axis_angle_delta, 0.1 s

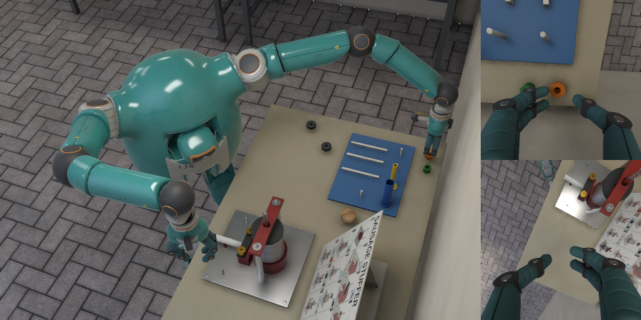R 545 -132 352, -1 0 -100, 26 96 0, 27, tips 0 -22 145, 12 22 147, -12 21 147. L 329 730 56, -1 1 -100, -70 71 1, 35, tips 0 27 145, 12 -26 147, -12 -26 146. Base. Camera 1216 -184 1463, -61 18 -77, 39 92 -10

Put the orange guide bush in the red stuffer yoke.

right position: 0.0 0.0 0.0; gripper: 2.7; thumb: 0.0 0.0 0.0; index: 0.0 0.0 0.0; middle: 0.0 0.1 0.0
left position: 0.3 -0.3 -2.5; rotation: 0.08 0.29 -0.95 0.2; gripper: 3.5; thumb: 0.0 0.0 0.0; index: 0.0 0.0 0.0; middle: 0.0 0.0 0.0
base: 0.0 0.0 0.0
